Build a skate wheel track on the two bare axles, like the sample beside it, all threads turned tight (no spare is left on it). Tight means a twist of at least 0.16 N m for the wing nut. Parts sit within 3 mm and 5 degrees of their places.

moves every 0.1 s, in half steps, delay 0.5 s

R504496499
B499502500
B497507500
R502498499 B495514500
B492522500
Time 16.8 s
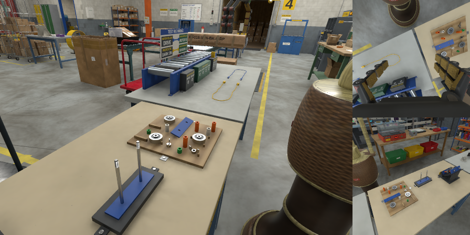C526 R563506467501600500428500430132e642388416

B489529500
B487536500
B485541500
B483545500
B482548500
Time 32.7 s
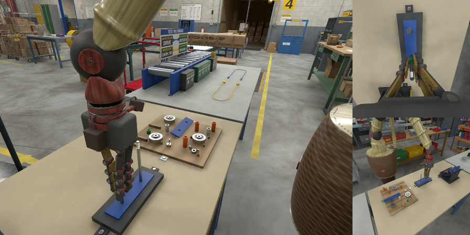C526 R472581328501600500590500457013e544433332

hold
hold
hold
hold
hold
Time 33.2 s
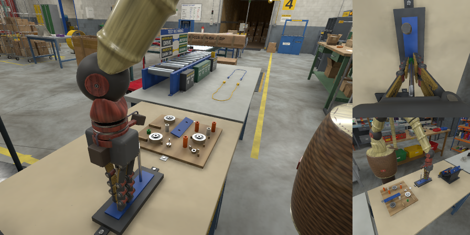C526 R473588328500600500590500457013e541437332

hold
hold
R502486499
R502470499
R502444501
R504420501
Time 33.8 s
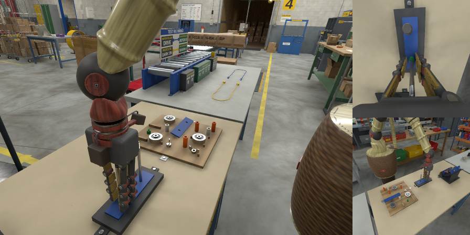C526 R472587329500600500590500457027e541437332

R504398501
R504386499
R506384502
R505392510500500500533
R510418536
R515446563
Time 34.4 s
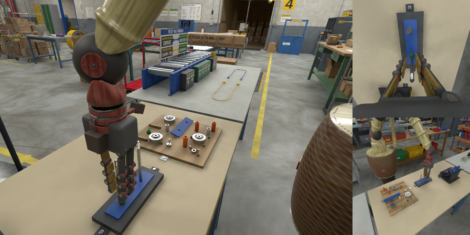C526 R472578328500600500590501457027e545431332

R522474591
R524490607
R526502613501500498500
R526510612
R525522609
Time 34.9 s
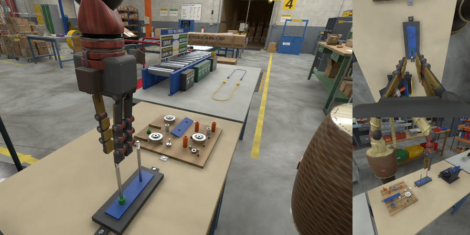C526 R473551333499600500590501457027e558415336

R524532607
R524544605
R523550602
R523554600
R523554596
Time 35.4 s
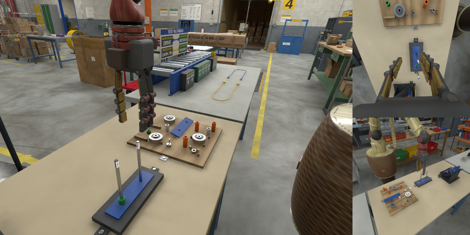C526 R478550357500600499590500457060e560414347

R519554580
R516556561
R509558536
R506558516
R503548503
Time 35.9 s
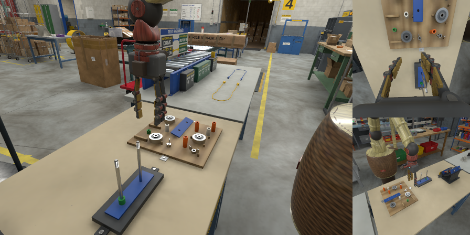C526 R483562383500600499590500457060e557421361

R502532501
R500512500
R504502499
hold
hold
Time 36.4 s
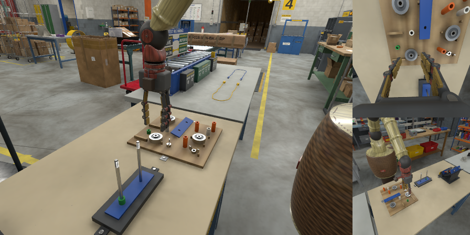C526 R486577397500600499590500457060e552430370

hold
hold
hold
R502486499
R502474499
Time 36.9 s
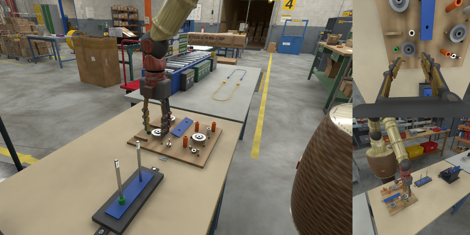C526 R486582397500600500590500457060e551433371

R504464501500504500500
R505462505500512500500
R505470512500526500500
R505480518500540500500
R508490523500552500500
R507494525499558502500
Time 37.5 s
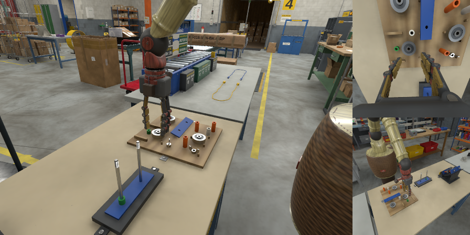C526 R486578397500600500590500456060e552431370

R508500523499554502500
R507504519500544500500
R505516512500530500500
R505528505500516500500
R504532501500506500500
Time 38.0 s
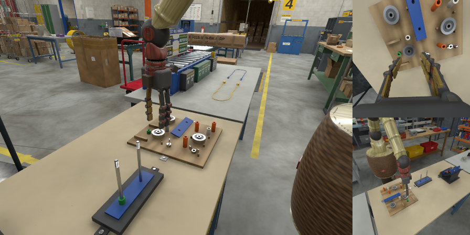C526 R487574401500600500572500431060e554429371

R502524501
R502512501
hold
hold
hold
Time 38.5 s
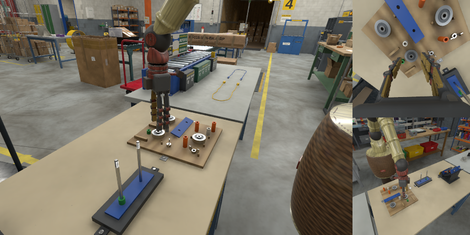C526 R487579405500600500549500413060e553432374

hold
hold
hold
R502506499
R502516499
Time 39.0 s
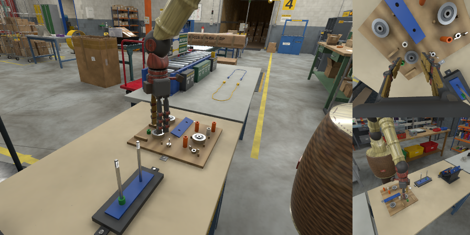C526 R487582405500600500549500413060e552434374

R502522499
R502518501500500500481
R504512499
R504504499
hold
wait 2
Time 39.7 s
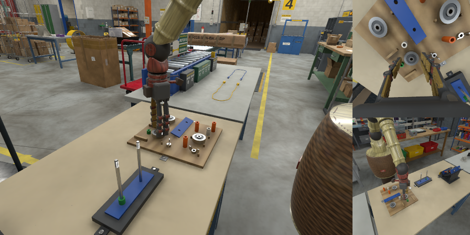C526 R487586405500600500549500413060e550436375

hold
hold
hold
R502488501500500500492
R502474501
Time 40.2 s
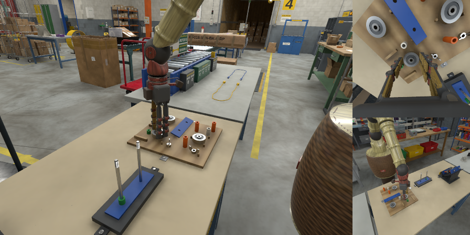C526 R487587405500600500549500413047e550437375

R502452501
R505432497
R503410490499498502500
R500400479500496500500
R492406454500488500500
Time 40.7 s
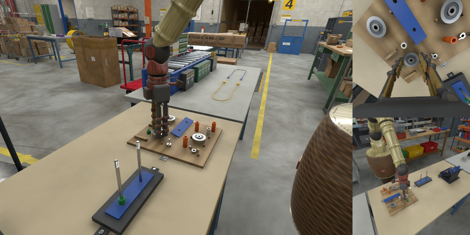C526 R487586405500600500549500413047e550437375

R487420428501482498500
R485436408499478498500
R482440403498478499500
R484444404498476499500
R484442402500476500500
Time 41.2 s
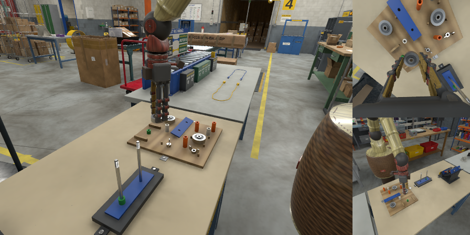C526 R487565400499600501552501415046e558423369

R485446400500476500500
R483454398498476499500
R482466395498476501500
R481474393498476501500
R481484391498476499500
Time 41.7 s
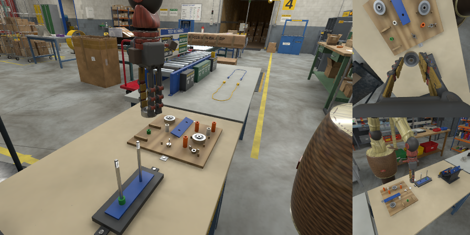C526 R482552379500600501567501425046e561416358

R481490393498476499500
R482498397498478499500
R483504406499480502500
R491518429499484502500
R496530455498490501500
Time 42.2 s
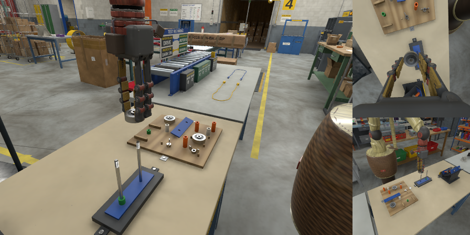C526 R477543353500600501581501441046e563412345

R499534481
R499528496
R502512501
hold
hold
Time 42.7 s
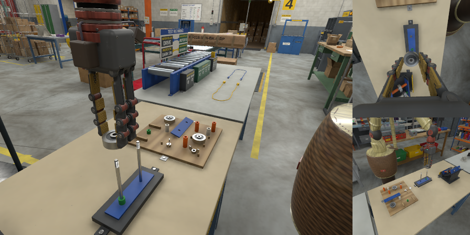C526 R473545330500600501590501456046e560414334

hold
R502502499
R502506501
R504506501
R504502501
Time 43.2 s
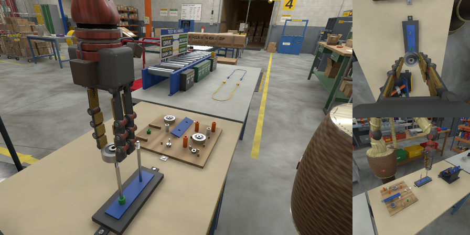C526 R472551328500600500590500456046e557417333

R504504499
R504506499
R502508499
R502506499
hold
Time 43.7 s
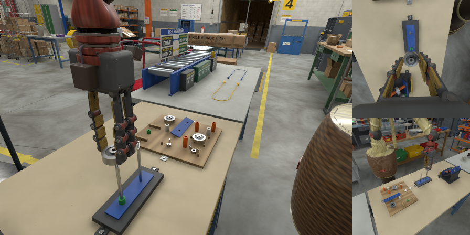C526 R472552328500600500590500456046e556417333

hold
hold
R502506501
R502520501
R502546499
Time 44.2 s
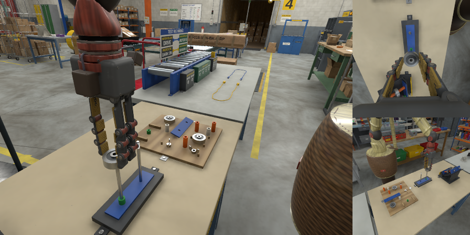C526 R473555328500600500590500456046e555419333

R502564501
R502582499
R501584498
R502570499
R502552499
R502530501
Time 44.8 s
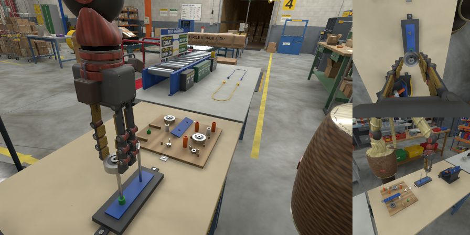C526 R473561328500600500590500456047e551423333

R502516499502500501513
R500504500
Re484502498
hold
hold
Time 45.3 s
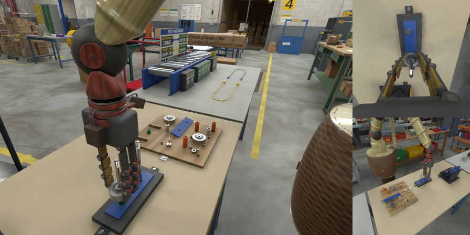C526 R473579328500600500590500456046e545432332

hold
hold
hold
hold
R504496499
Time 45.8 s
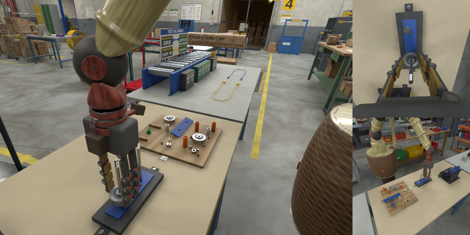C526 R472581328500600501590500456049e543433332

hold
hold
hold
R504486501
R504472501
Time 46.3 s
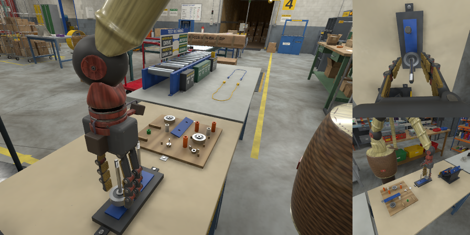C526 R472581328500600501590500456060e543433332

R502448501
R502428499
R502406499
R506394502500500500467
R510396509
R517410519
R534440541
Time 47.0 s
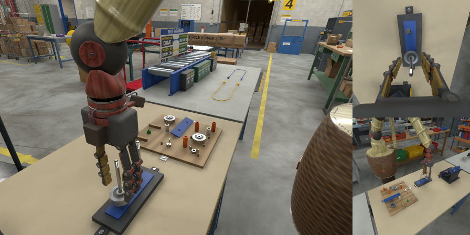C526 R472575328500600501590500456060e545430332

R551466562500502500500
R567488579
R570494584500502500500
R571502585501502498500
R571506585501504498500
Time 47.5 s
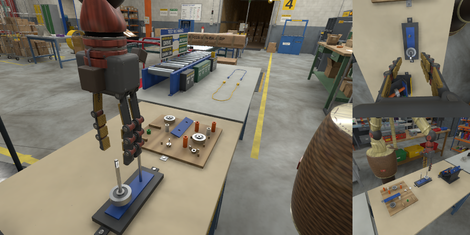C526 R475551331499600500590501457056e557417334

R570512584
R569518586
R570524584502502499500e509496540
R570526584502504501500
R568528584502504501500
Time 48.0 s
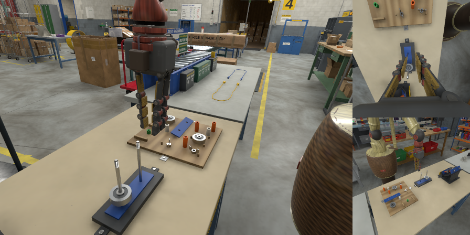C526 R491550351499600500589500455027e567409343

R570530584
R568530584502502499500
R568530582
R568528584502504499500
R570530582
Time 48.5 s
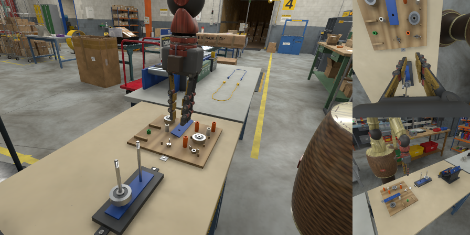C526 R507556372499600500588501452027e573406353

R566530581
R562532576502502501500
R546538557
R531546538
R515540519
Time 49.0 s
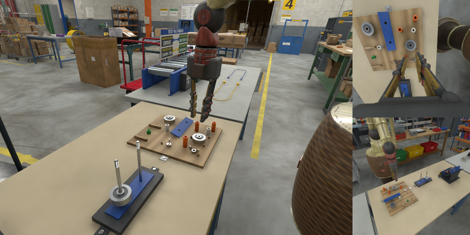C526 R524564394499600500587500450027e577408364

R507530506
hold
R502502499
R502496501500502500500
hold
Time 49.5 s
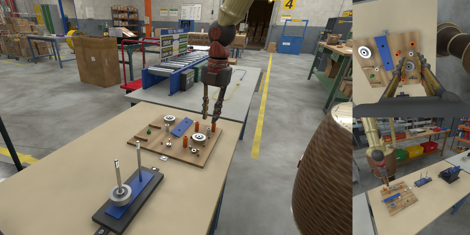C526 R536575409499600500586501449027e578415377

hold
hold
hold
hold
hold
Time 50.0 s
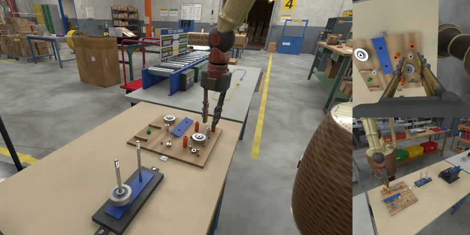C526 R536577409500600500586500449027e577416378

hold
R502506501
R502516501
R502532501
R502542501
R504538499
R504524501500500500482
R502508501
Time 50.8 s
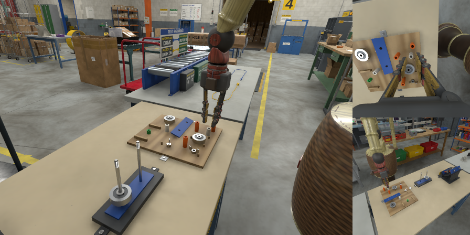C526 R536578409500600500586500449027e576417379

R504502499
hold
hold
hold
hold
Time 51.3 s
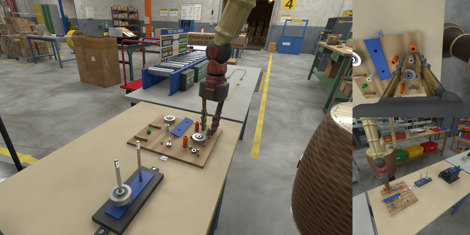C526 R535587409500600500586500449027e572422382

hold
R502496501500500500495
hold
hold
R502498499
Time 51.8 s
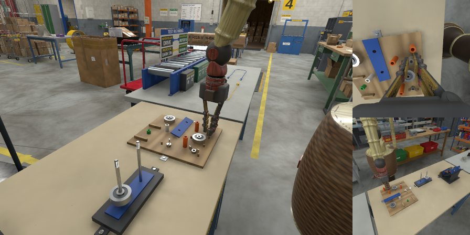C526 R536587409500600500586500449013e572423382

hold
hold
R502498499
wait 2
R502488499
R502476499
R502452501
R502434499
R498414493
R491406481500498500500
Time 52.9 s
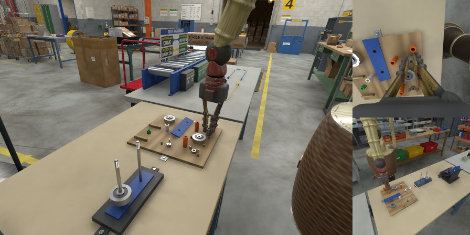C526 R535587409500600500586500449013e571423382

R470414460
R454436437
R439452422498498499500
R436460417498496499500
R437462415
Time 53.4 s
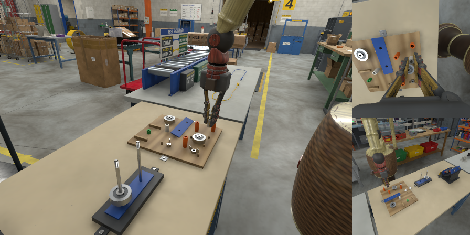C526 R535575408500600500586500449013e577414377

R437462415498498501500
R437462415498498501500
R437462415498496501500
R435462415
R437462415498496501500
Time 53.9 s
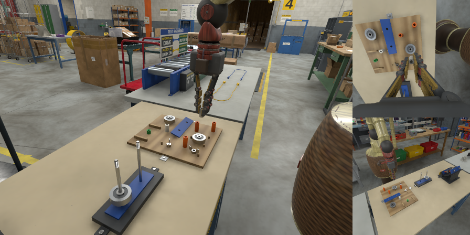C526 R523559393500600501587500450013e580406363

R435464415
R435468413
R435476413499498502500
R433480412499496502500
R433486412
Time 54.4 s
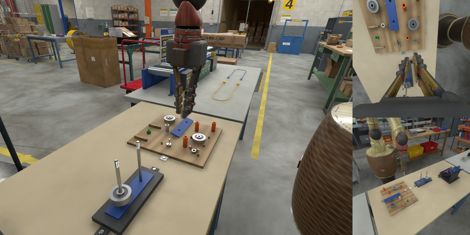C526 R507550372500600501588500452013e576404352

R435494413498498501500
R438498418498498501500
R445504424
R460518443498498501500
R475532464
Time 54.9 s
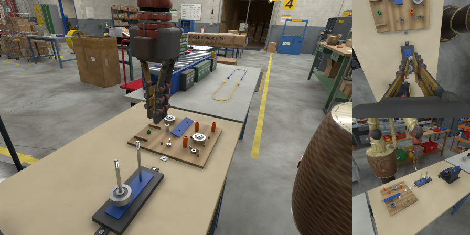C526 R489544350500600501589501455013e570406342

R490534485
R499526496499500502500
R504512501
hold
hold
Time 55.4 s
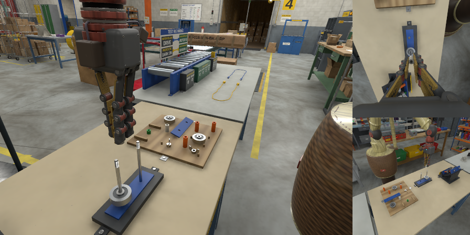C526 R474545330500600501590500456013e560413334

hold
hold
R502496501
hold
hold
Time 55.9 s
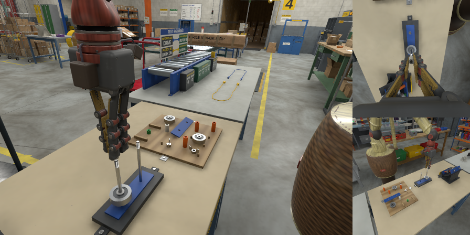C526 R473551328500600500590500456013e556416333

hold
R504500501
R504504501
R502506501
R502502501
R504504501
R504506501
R504508499
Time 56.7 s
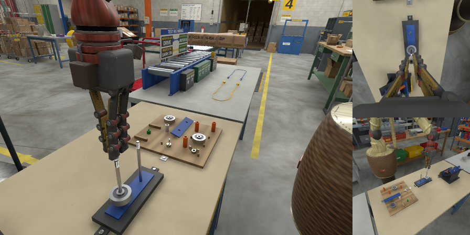C526 R472552328500600500590500456013e556417333

R502506499
hold
hold
hold
R502504499
